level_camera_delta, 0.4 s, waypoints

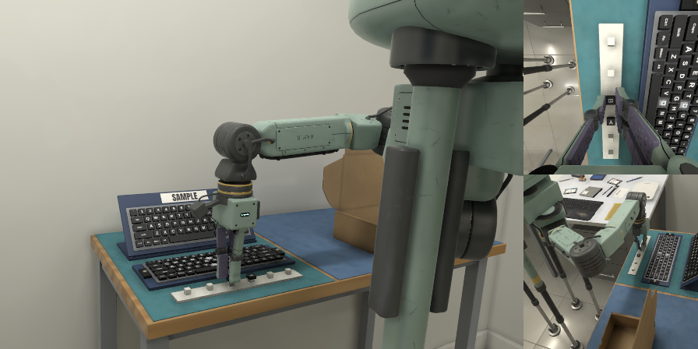R -41 327 789, 0 100 0, -51 0 86, 15. Camera 352, 1 17 98, 100 -5 0

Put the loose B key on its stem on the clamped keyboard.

R470488561500500500494
